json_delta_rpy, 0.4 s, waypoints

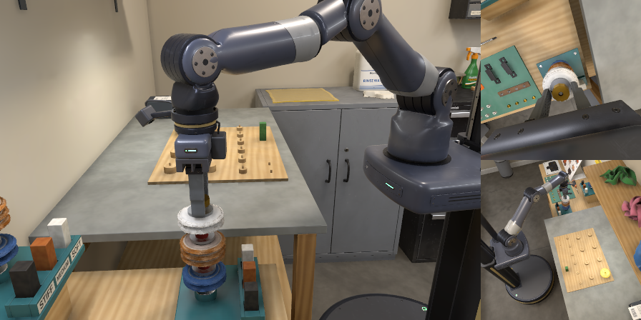R 638 301 1021, 0 0 -100, -18 -98 0, 41. Base. Camera 653 862 1302, -14 -92 -36, -99 15 -2

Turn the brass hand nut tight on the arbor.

{"arm": {"position": {"x": 0.0, "y": -0.2, "z": -0.5}, "rotation": {"roll": 0.0, "pitch": 0.0, "yaw": -0.2}, "grip": 0.22}}
